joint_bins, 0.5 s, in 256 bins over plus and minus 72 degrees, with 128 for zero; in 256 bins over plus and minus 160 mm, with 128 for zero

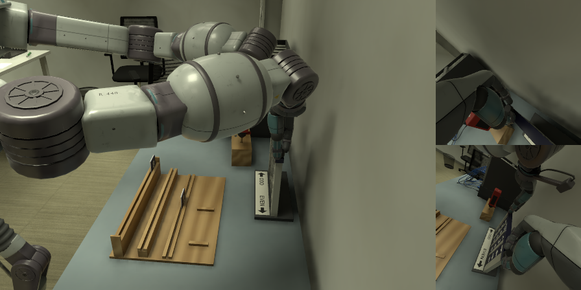R joints 102 14 -78 53 102 -64 -45, 898 64 1009, 0 0 -100, 21 98 0, 19, tips 22 38 153, 30 77 154, 6 78 154. L joints 95 32 -69 74 35 -102 94, 907 283 1010, 0 1 -100, -46 -89 -1, 19, tips 21 -38 153, 30 -78 155, 5 -77 155. Torso joints 490. Base. Camera 809 -720 1433, -7 88 -47, 100 8 0

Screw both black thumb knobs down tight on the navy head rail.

136 138 108 157 88 151 226 6 128 129 128 128 127 128 128 127 128 126 143 127 143 139 165 79 4 128 123 126 128 131 127 128 130 127 128 128 128 128
